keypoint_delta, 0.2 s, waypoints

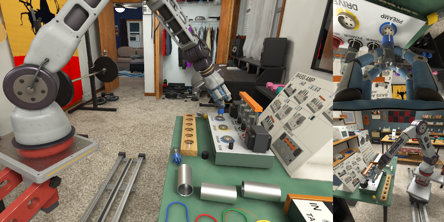R 255 249 828, 55 83 11, -19 0 98, 21, tips 18 -19 145, 18 18 146, -18 5 141, -18 -5 141. Camera 391, 0 34 94, 100 -1 0

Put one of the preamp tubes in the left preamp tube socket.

R500506500495500515501500486t501530484i501458475m500474484r500526484
